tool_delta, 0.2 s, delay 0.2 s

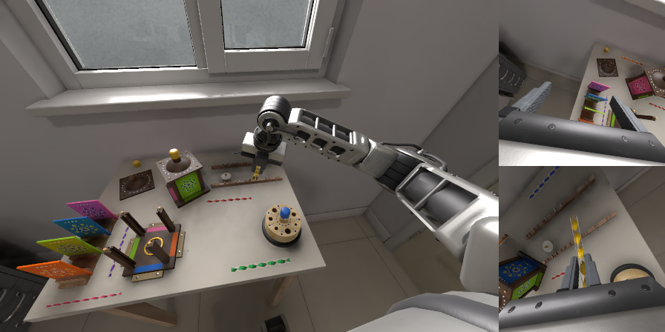R 27 360 375, -12 97 23, 96 17 -22, 12. L -495 218 151, -17 77 62, 96 0 27, 110. Base. Camera 473, 0 68 73, 100 0 0

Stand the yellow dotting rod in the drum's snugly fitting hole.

R474526456502475528488 L500500500 B500500500
